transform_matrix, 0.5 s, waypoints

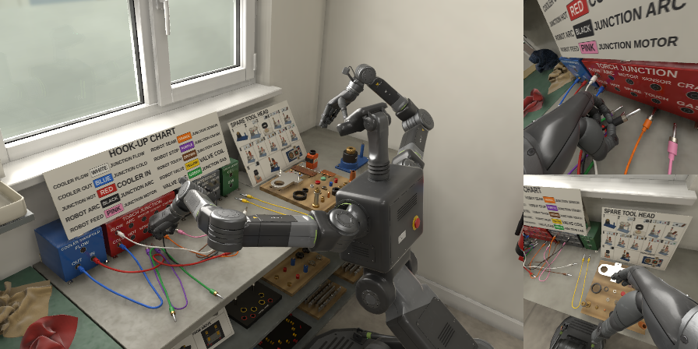R 396 -281 332, -27 55 -79, 94 -3 -34, 96, tips 15 -12 123, 21 106 124, 4 106 125, -13 107 122, -28 104 102. L 622 419 58, 18 -13 -97, -59 -81 0, 0, tips 18 -37 106, 20 -53 108, 6 -45 63, -10 -43 56, -22 -42 51. Base. Camera -429 1182 974, 56 -69 -47, -77 -64 2
right matrix: 0.211 0.939 -0.271 0.396 0.834 -0.028 0.551 -0.281 0.510 -0.342 -0.789 0.332; gripper: 0.096; thumb: 0.015 -0.012 0.123; index: 0.021 0.106 0.124; middle: 0.004 0.106 0.125; ring: -0.013 0.107 0.122; little: -0.028 0.104 0.102
left matrix: 0.785 -0.592 0.181 0.622 -0.578 -0.806 -0.131 0.419 0.223 -0.002 -0.975 0.058; gripper: 0.000; thumb: 0.018 -0.037 0.106; index: 0.020 -0.053 0.108; middle: 0.006 -0.045 0.063; ring: -0.010 -0.043 0.056; little: -0.022 -0.042 0.051
base: 0.000 0.000 0.000

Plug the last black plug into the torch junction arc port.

right matrix: 0.210 0.940 -0.268 0.396 0.835 -0.030 0.550 -0.280 0.509 -0.339 -0.791 0.332
left matrix: 0.890 -0.415 0.191 0.615 -0.405 -0.910 -0.088 0.433 0.210 0.001 -0.978 0.077; thumb: 0.020 -0.051 0.098; index: 0.021 -0.041 0.100; middle: 0.006 -0.045 0.062; little: -0.021 -0.041 0.052
base: 0.000 0.000 -0.001
